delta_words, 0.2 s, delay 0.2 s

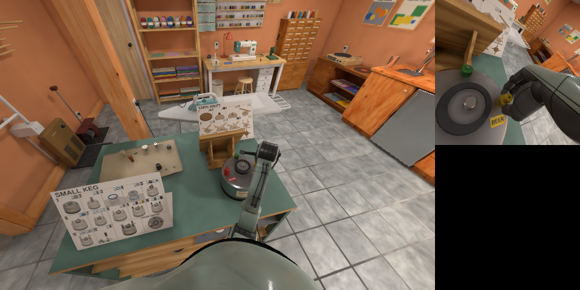R 222 649 505, 0 100 0, 40 0 92, 17, tips 13 37 148, 32 74 150, 8 72 148, -13 51 67. Base. Head 21 45. Camera 817, 0 71 71, 100 0 0

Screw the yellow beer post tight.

R away 1 close 15t519536485i495479492m499487494r500500500 B500500500
